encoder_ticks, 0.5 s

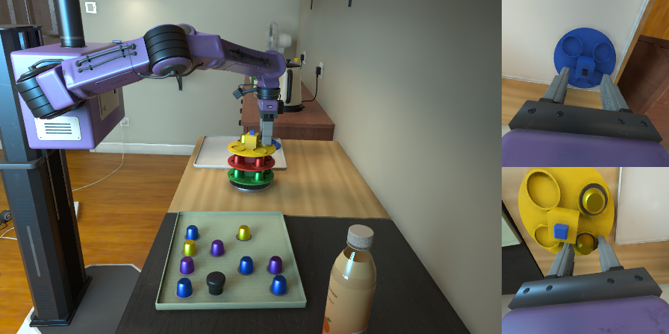R joints 113 9 59 64 95 92 -162, 592 -46 145, 0 0 -100, 0 100 0, 42. L joints 113 32 44 66 -33 -83 41, 624 289 88, 0 0 -100, 7 100 0, 56. Torso joints 646. Base. Camera 457 -1099 490, 8 92 -38, 100 -7 3
3331,2149,2722,2781,3130,3100,206,42,3335,2407,2553,2801,1675,1099,2510,56,646,0,0,2048

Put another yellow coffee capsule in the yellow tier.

3395,2189,2724,2812,3134,3154,170,42,3336,2407,2553,2803,1675,1100,2511,56,646,0,0,2048
